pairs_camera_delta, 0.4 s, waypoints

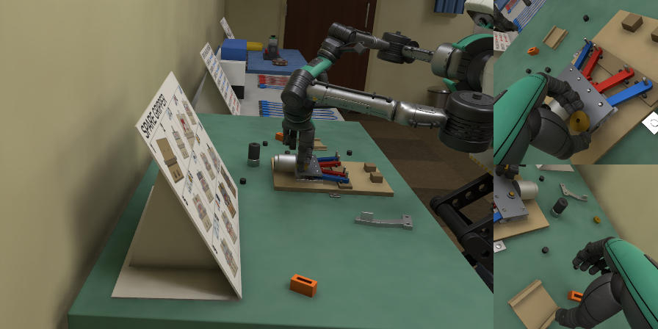R 181 -172 1418, -5 93 36, -86 14 -48, 67, tips 15 6 125, 21 88 126, 4 88 126, -12 88 122, -28 90 109. L 131 -3 1160, -5 94 34, -23 32 -92, 33, tips 15 -23 124, 24 -71 126, 6 -71 125, -10 -41 64, -22 -40 57. Base. Camera 446, 5 -94 -35

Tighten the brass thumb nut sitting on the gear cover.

R: position x=+1 y=+0 z=-1 rotation rx=+0.1 ry=+0.0 rz=+0.0 grip=-1 thumb thumb_x=+0 thumb_y=+1 thumb_z=+0 index index_x=+0 index_y=-1 index_z=+0 middle middle_x=+0 middle_y=+0 middle_z=+0 ring ring_x=+0 ring_y=+0 ring_z=+0 | L: position x=+1 y=-1 z=+0 rotation rx=+2.9 ry=-45.7 rz=-16.8 grip=+1 thumb thumb_x=+0 thumb_y=+0 thumb_z=+0 index index_x=+0 index_y=+0 index_z=+0 middle middle_x=+0 middle_y=+0 middle_z=+0 ring ring_x=+0 ring_y=+1 ring_z=+1 little little_x=+0 little_y=+0 little_z=+2 | base forward=+0 left=+0 turn_left=+0.0
